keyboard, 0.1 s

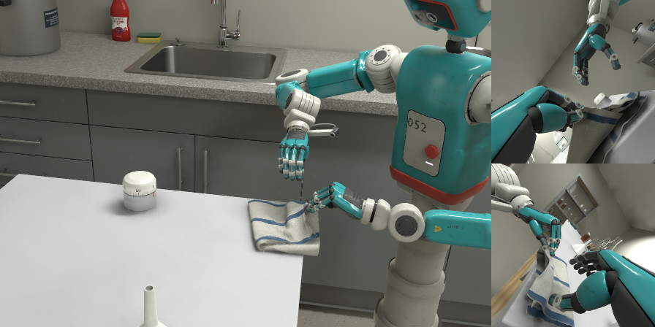R 117 458 906, -1 89 -45, -24 -44 -86, 45, tips 10 3 82, 14 58 82, 3 59 82, -8 59 81, -18 60 72. L 137 478 839, -81 51 27, 49 86 -16, 0, tips 13 -27 83, 16 -34 83, 3 -27 83, -8 -29 81, -18 -30 72. Camera 1452, 2 43 90, 100 -4 0

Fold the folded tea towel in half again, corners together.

R> i3 e2 l2
